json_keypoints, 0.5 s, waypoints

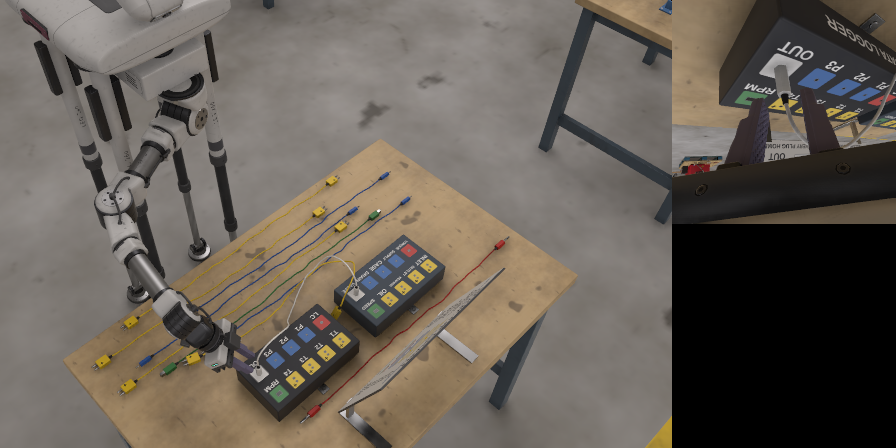R 846 -299 118, 42 42 -81, -71 70 -1, 30. Base. Camera 1579 -740 1649, -45 45 -77, 69 72 1
{"arm": {"points": [796.4, -349.3, 214.7, 864.1, -316.8, 117.9, 828.7, -281.9, 117.6]}, "base": [0.0, 0.0, 0.000]}

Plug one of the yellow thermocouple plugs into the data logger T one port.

{"arm": {"points": [744.0, -339.9, 330.8, 797.9, -342.3, 220.8, 759.8, -311.3, 212.7]}, "base": [-0.1, 0.2, 0.000]}
